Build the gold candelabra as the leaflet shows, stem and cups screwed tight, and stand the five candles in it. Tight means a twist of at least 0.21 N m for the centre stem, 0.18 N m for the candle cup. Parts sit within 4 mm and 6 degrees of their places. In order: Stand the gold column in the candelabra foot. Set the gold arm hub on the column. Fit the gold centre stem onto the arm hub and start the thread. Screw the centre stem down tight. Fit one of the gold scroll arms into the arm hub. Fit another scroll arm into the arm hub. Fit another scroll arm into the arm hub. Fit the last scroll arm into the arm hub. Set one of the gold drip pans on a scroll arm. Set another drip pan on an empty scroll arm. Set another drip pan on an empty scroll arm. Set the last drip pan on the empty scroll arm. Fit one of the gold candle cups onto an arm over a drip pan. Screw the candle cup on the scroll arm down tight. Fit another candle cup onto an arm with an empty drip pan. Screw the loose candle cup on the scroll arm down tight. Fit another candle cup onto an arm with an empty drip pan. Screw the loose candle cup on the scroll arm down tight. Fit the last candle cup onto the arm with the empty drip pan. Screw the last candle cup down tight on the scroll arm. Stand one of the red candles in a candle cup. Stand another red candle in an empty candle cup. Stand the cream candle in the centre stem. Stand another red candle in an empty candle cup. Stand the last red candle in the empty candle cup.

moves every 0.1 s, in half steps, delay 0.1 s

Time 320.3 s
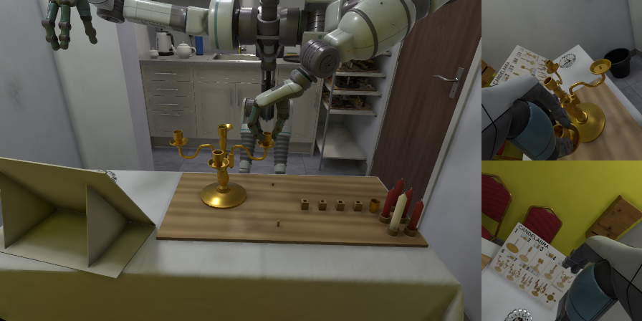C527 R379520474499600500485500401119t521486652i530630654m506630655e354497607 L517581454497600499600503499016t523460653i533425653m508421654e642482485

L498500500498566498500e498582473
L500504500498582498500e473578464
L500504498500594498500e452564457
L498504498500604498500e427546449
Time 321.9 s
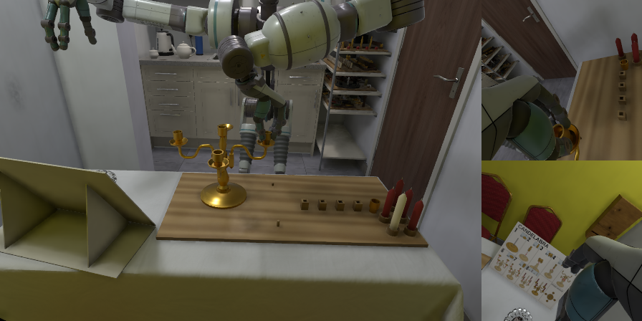C527 R379520475499600500485500401119t521486652i530630654m506630655e354497607 L517581454496600500420497439016t522460653i534426653m508421654e597495463

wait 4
L502500500
hold
hold
Lt499477492i498507498
L500500500t499489497i499503499m500507497
L500500498500498500500t500501500i501500500m500501500
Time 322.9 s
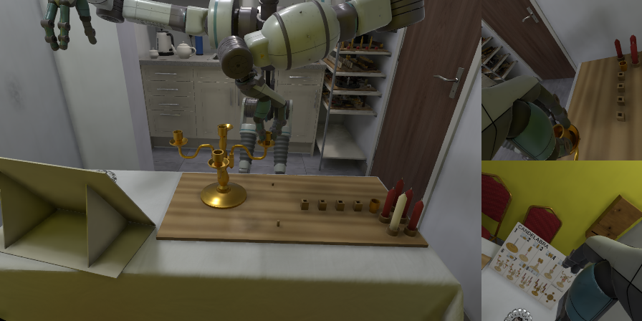C527 R379520475499600500485500401119t521486652i530630654m506630655e354497607 L517582454497600500421497439017t522460653i534426654m508420654e596495463

L500500498500494500500i500499500m500499500
L500500500500486500500i500499500
L500500500500462500500t500500499m500499500e516504502
L500502500502434500500t500501500i500498500m500499500
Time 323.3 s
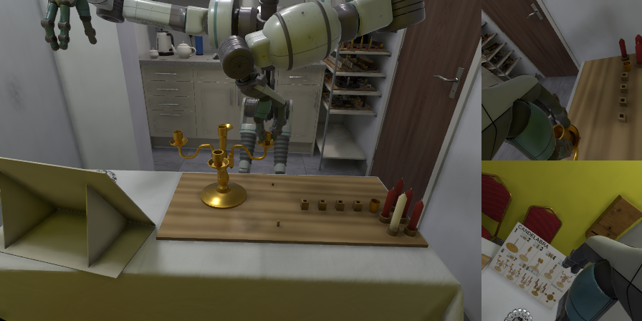C527 R379520475499600500485500401119t521486652i530630654m506630655e354497607 L517581453497600499433497426021t522462652i534424654m508418654e598496463

L502502498504408501500t500503500i500496500m500497500e548516507
L502502500504394503500e569514514
L502498498504388503500e584510520
L502498500504386503500t500502500i500498500m501500500e597508528
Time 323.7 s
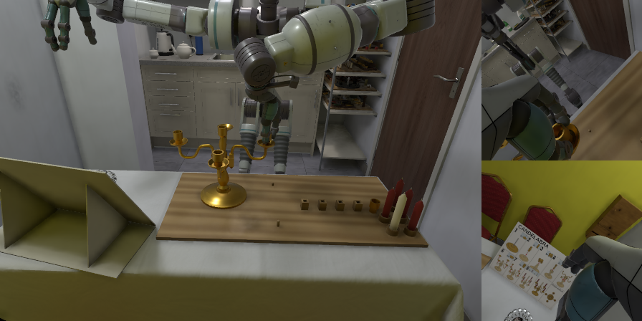C527 R379520474499600500485500401119t521486652i530630654m506630654e354497607 L517582453498600499499499400027t521465653i534420654m508415654e609498466

L502502500505386505500m500502500e606508536
L502496500503386505500m500502500e609494544
L502498500503386505500i500499501m500501500
L502498502503386505500i500499501e603478555
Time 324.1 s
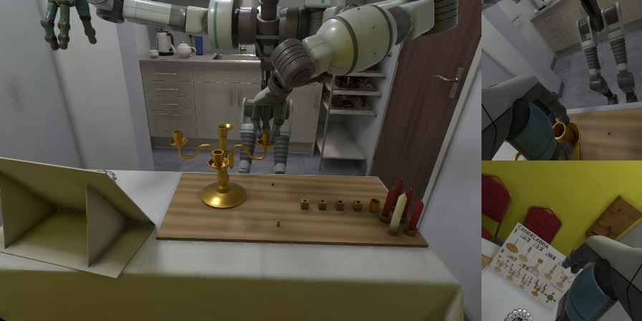C527 R379520475500600500485500401119t521486652i530630654m506630655e354497607 L517582453499600499563500422028t521466653i534418654m508417654e628498473

L502498500501392504500
Re500498500 L502496500501400506500e565442552
L499498504501416506500i499500500
L500496502499432504500
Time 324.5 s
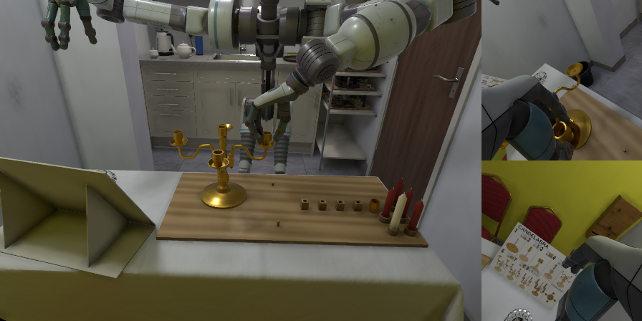C527 R379520475499600500485500401119t521486652i530630654m506630655e354497607 L517582454498600500599502487028t521466653i534418655m508417654e641487482

L498498502500444502500e491414523
L498500500500448502500
L500498502500454502500m501500500
L502496502498464502500t500501501i500499500
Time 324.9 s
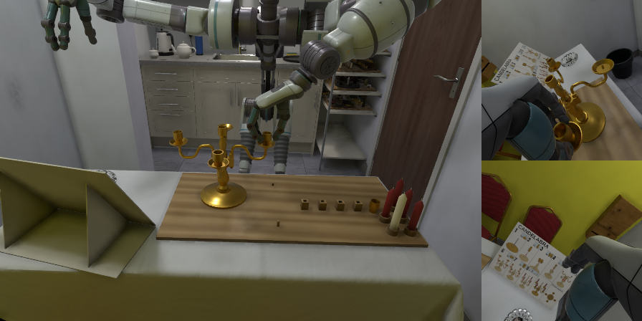C527 R379520474499600500485500401119t521486652i530630654m506630655e354497607 L517582454497600500598503518029t521466653i533418655m509417654e635468486

L502496502498474500500e439410515
L502498502500478498500e468454510
L502502500502480498500e498494502
L502500500500480500500e514512500
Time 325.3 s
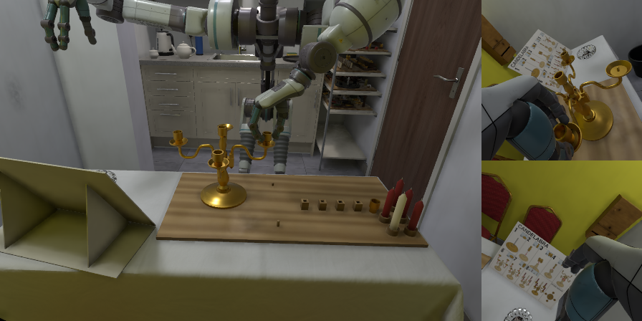C527 R379520475499600500485500401119t521486652i530630654m506630655e354497607 L517581454497600500594503535030t521467654i533417655m509417654e628457488

L500502500500478500500e533536497
L500500500500476500500
L498498500500478500500e547562495
L500498500500478500500
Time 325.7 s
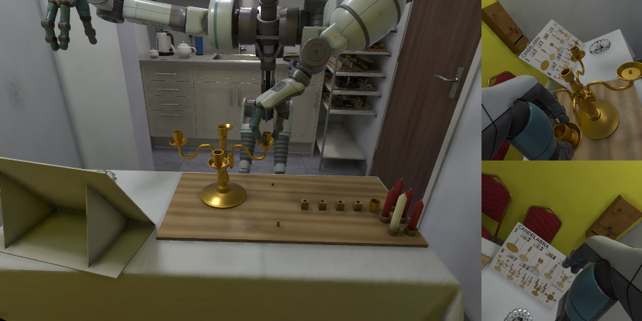C527 R379520475499600500485500401119t521486652i530630654m506630655e354498607 L517582454497600500587503549030t521467654i533417655m509417654e635465487

L500500500500476500500
L500502502500460500500
L498502500502436500500e511558481
L498500500502418502500
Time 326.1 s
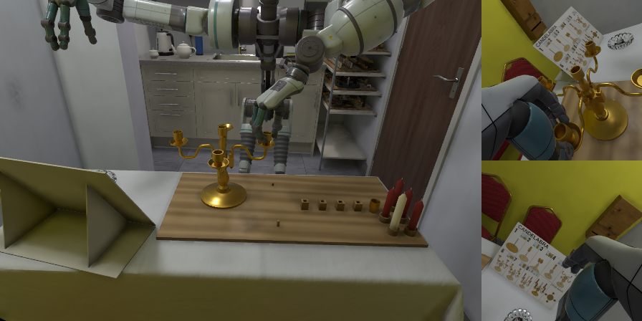C527 R379520475499600500485500401119t521486652i530630654m506630655e354497607 L517582454497600500565502576030t521467654i533417655m509417654e640476485

L496498499502404500500e449522460
L496500501502392500500
L494500499502386498500e387498441
L496500501503386496500e373494443
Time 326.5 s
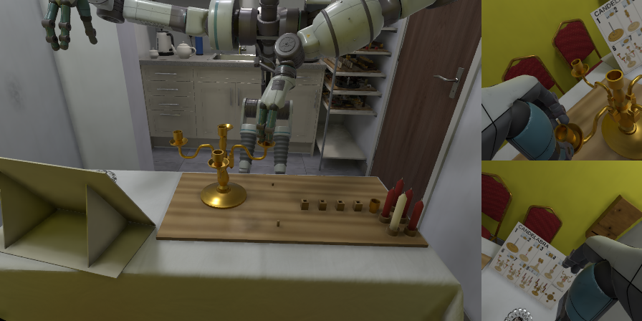C527 R379520475499600500485500401119t521486652i530630654m506630655e354497607 L517581454495600500506500600030t521467654i533417655m509417654e627481477

L496502499503386496500e368494449
L498504500503386496500
L498502500505386497500e384502467
L500502502505396495500e402500476
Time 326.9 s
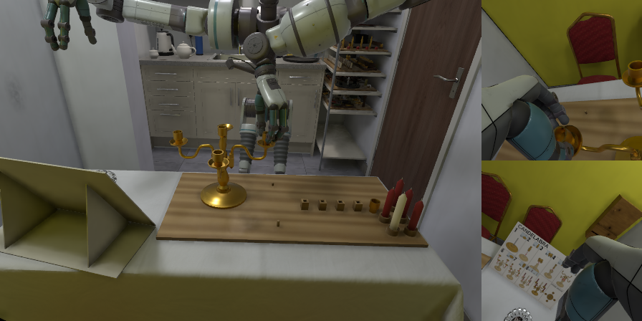C527 R379520475499600500485500401119t521486652i530630654m506630655e354497607 L517582454494600499434497575030t521468654i533417655m509417654e605482468

L498500502503434494500
L498502502503474496500
hold
hold
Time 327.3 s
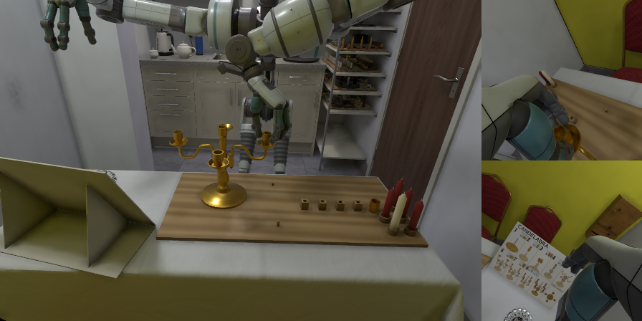C527 R379520475499600500485500401119t521486652i530630654m506630655e354497607 L517582454496600499415497552030t521468654i533417655m509417654e598482466

Lt500498500i500501500
Lt500494500i500504500m500504500
L500500500500504500500t500493500i500505500m500505500
L500500500500512500500t500498500i500506500m500505500
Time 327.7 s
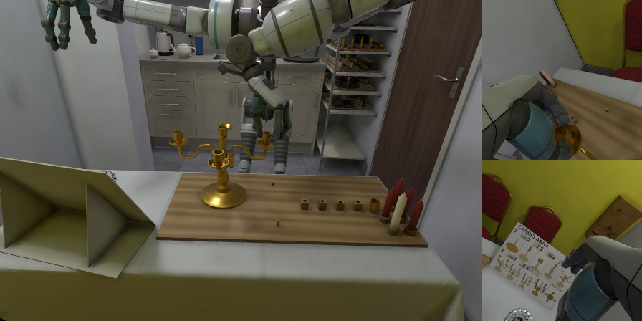C527 R379520475499600500485500401119t521486652i530630654m506630655e354498607 L517582454497600499415498553023t521464654i533420655m509420654e598482466

L502500500500520500500t500500499i500506500m499500500
L502500500500542500500i500506500e525484510
L502500502498566500500t500497500i500501500m500501500
L502498502496592499500t500486497i499504498m500506498e571478524
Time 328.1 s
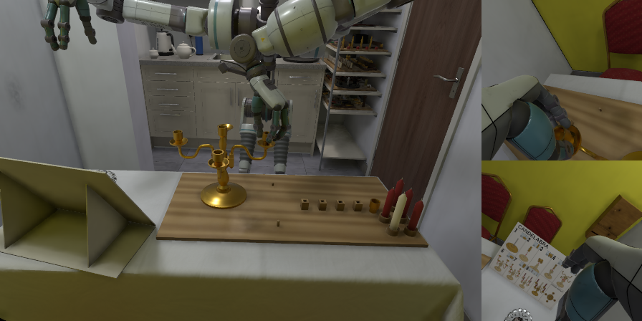C527 R379520474499600500485500401119t521486652i530630654m506630655e354497607 L517582453497600500433498574022t522466654i534425655m509421655e602479468

L502500502496606499500t501475493i499508496m500510496e594484532
L504498503496612501500t502470489i498513495m499513494e611488542
L506500503498614502500t501471490
L508498501498614502500i498512496e631508555
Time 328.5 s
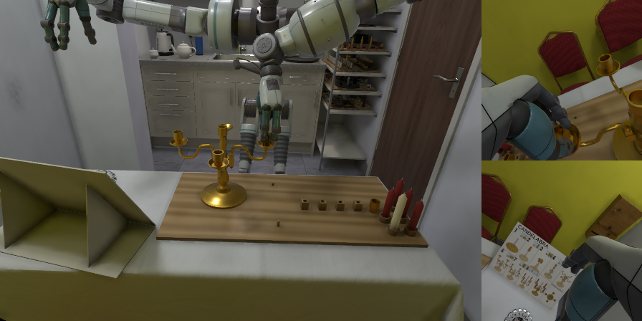C527 R379520475500600500485500401119t521486652i530630654m506630655e354498607 L516582454498600500501500600016t524461653i534426654m508422654e621477475

L508498499498614502500t500473490m500514494e615500559
L506498499497604504500e587490553
L506500501497594504500
L504496499497578504500e522460531
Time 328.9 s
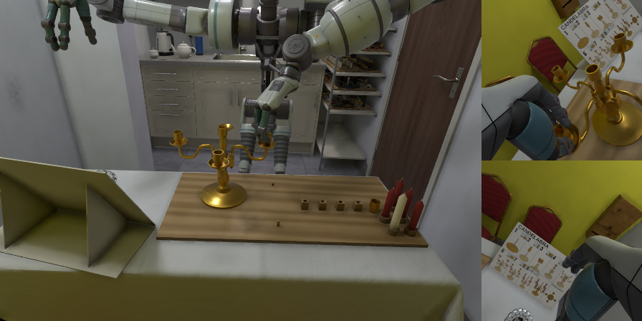C527 R379520475499600500485500401119t521486652i530630654m506630655e354498607 L517582454498600499567502574016t524460653i534426654m509422654e638475484

L504498499500554502500
L503498496502534502500t499474491
L502498498502526500500
L504498499500524500500
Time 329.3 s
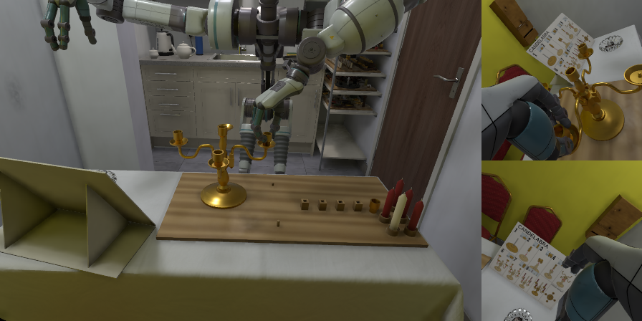C527 R379520475499600500485500401119t521486652i530630654m506630655e354498607 L517582454497600499586503551016t524460653i534426654m509421654e636467487

L502498500500524500500
L504500499500524500500e450438507
L503498496500524500500e461454504
L503500496500522500500e494496499
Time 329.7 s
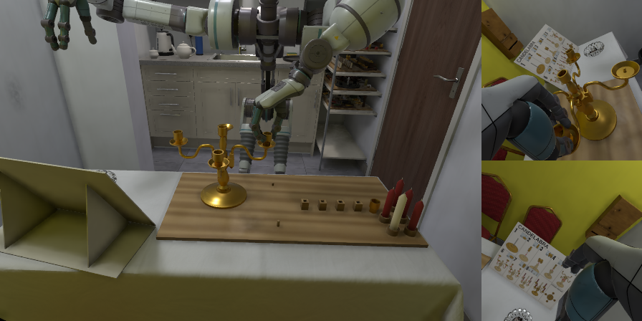C527 R379520475499600500485500401119t521486652i530630654m506630655e354497607 L517582454497600499594503535016t523460653i534426654m509421654e628458488

L503500496500524500500e533544493
L502502498500532500500t498475491
L502500498500542500500
L504502499500546500500
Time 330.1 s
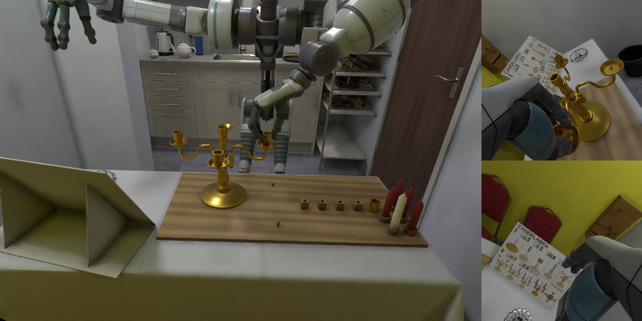C527 R379520475499600500485500401119t521486652i530630654m506630655e354498607 L517582454497600499599503514016t522460653i534427654m509421654e639473486

L502500498500548500500e536598487
L500500500498554500500
L498500500498570500500e492576473
L500502498500584498500
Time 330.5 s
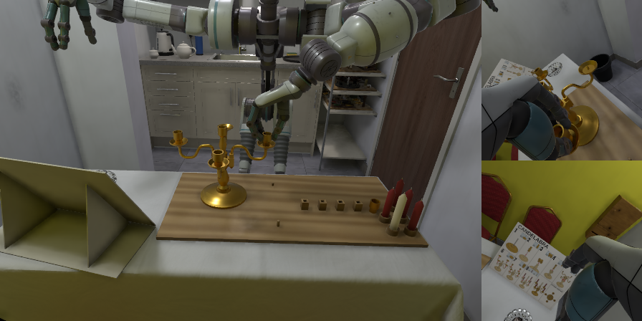C527 R379520475499600500485500401119t521486652i530630654m506630655e354498607 L517582454497600498595503468016t521460653i534427654m509421654e643491482

L499502496500596498500e444558453
L496502497498606498500
L496502499498612498500
L496502501499614496500t501474491i498510497m499516494e395530446
